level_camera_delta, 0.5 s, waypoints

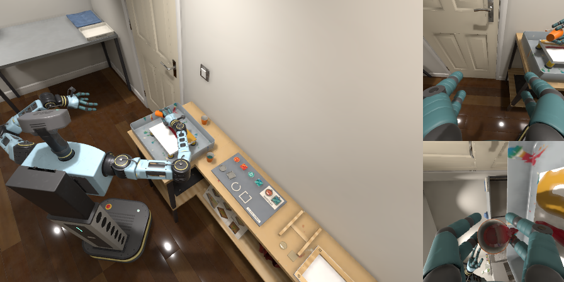R -231 1035 996, -58 21 79, 10 98 -18, 38, tips 19 -27 131, 19 27 131, -19 27 131, -19 -27 131. L -678 977 1006, 63 52 58, 67 0 -74, 100, tips 19 58 131, 19 -58 131, -19 -58 131, -19 58 131. Base. Camera 1174, 6 79 60, 100 -8 0

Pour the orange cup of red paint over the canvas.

R503499454501500507501t500500500i500500500m500488497r500513497 L500500499500500500501i500500500m500500500r500500500 B500500500
